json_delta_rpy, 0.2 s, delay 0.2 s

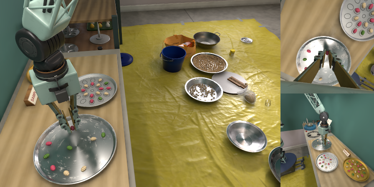R 454 730 60, 0 0 -100, 39 -92 0, 13. Camera -53 538 658, 73 -8 -68, -11 -99 0

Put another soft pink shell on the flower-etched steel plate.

{"arm": {"position": {"x": 42.5, "y": -7.6, "z": 6.6}, "rotation": {"roll": 0.1, "pitch": -0.1, "yaw": -3.2}}}
